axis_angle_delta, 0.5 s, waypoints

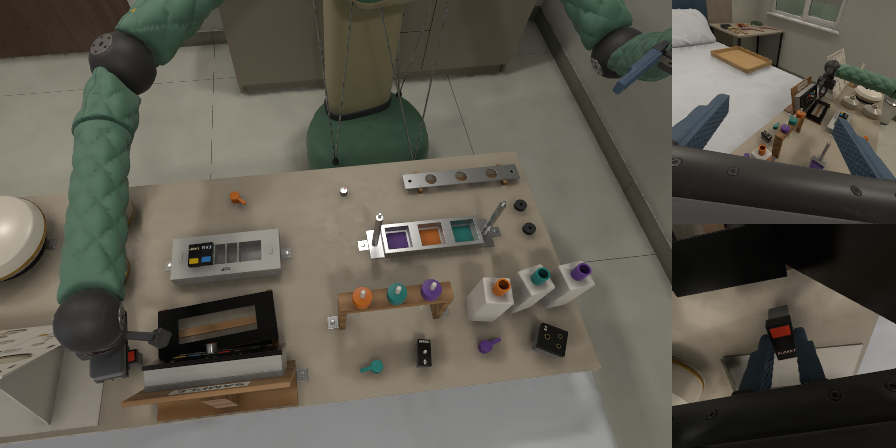R 836 -834 39, -1 -21 -98, 100 -7 0, 23. L 870 8 428, 32 -93 -18, -95 -32 -5, 110. Camera 1105 -517 835, -45 15 -88, 32 95 0

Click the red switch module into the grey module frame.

right position: -0.4 0.5 3.6; rotation: 0.01 0.01 -1.00 9.0; gripper: 0.0
left position: 0.0 0.0 0.0; rotation: -0.73 -0.68 0.06 0.1
